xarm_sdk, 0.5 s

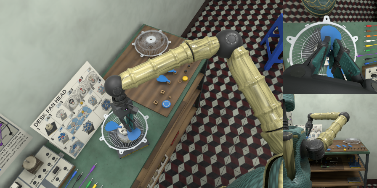R 671 75 204, -31 16 -94, 12 98 13, 9. Base. Camera 246 274 1201, 43 -30 -85, -71 -70 -11
arm.set_servo_cartesian([670.7, 74.6, 204.0, 172.0, -19.1, 175.7])
arm.set_gripper_position(67)
base.move(0.0, 0.0, 0.0)

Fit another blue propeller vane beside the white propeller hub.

arm.set_servo_cartesian([668.1, 80.7, 186.0, 171.7, -18.9, 179.9])
arm.set_gripper_position(0)
